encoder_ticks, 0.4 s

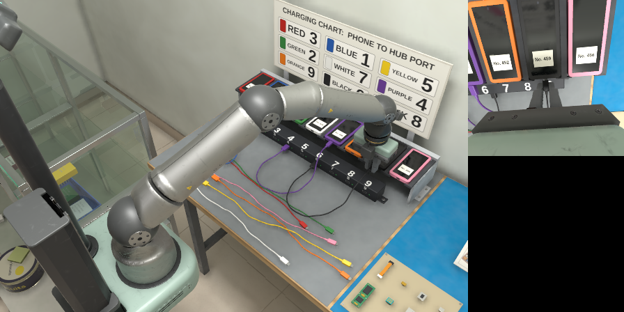R joints 21 53 1 66 1 57 -21, 679 -226 924, 9 0 -100, 1 -100 0, 11. Torso joints 535. Base. Camera -172 -628 1879, 45 54 -71, 72 -69 -7
2282,2649,2060,2796,2060,2695,1808,11,535,0,0,2048

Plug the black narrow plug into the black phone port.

2278,2673,2060,2750,2060,2713,1813,0,535,0,0,2048
